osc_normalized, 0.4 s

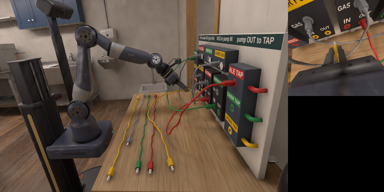R 626 75 126, 70 -1 -72, -2 -100 -1, 17. Base. Camera 490 -758 404, -10 94 -34, 99 7 -10

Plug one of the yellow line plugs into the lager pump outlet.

[0.202, 0.032, -0.024, -0.011, 0.019, 0.000, 1.00, 0.000, 0.000, 0.000]
